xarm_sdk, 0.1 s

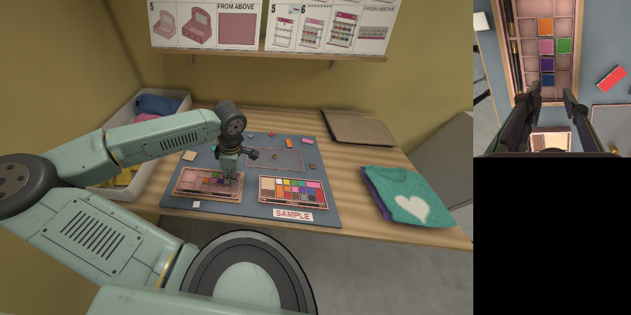R 550 68 867, 1 0 -100, 100 -2 1, 34. Base. Camera 232 10 1344, 64 8 -76, 13 -99 0
arm.set_servo_cartesian([550.0, 68.4, 866.5, 179.6, 0.3, 88.6])
arm.set_gripper_position(242)
base.move(0.0, 0.0, 0.0)

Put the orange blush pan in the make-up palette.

arm.set_servo_cartesian([576.5, 42.6, 869.5, 180.2, -0.1, 79.6])
arm.set_gripper_position(266)
base.move(-0.1, 0.2, 0.0)
